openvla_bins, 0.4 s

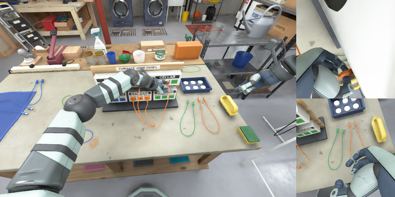R 333 -31 470, -79 53 30, 38 4 92, 20, tips 13 17 91, 14 62 92, 5 37 62, -8 34 55. L 119 -85 710, 84 -39 38, -7 -77 -63, 0, tips 10 -30 89, 15 -48 91, 6 -38 52, -8 -37 47. Base. Head 0 49. Camera 681, 0 -66 -75

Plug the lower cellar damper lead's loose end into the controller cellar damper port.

129 128 129 128 128 128 64 128 128 128 128 128 128 128 128 128 128 128 128 127 125 128 119 131 132 0 128 128 128 128 128 128 128 128 128 128 128 128 128 128 128 128 128
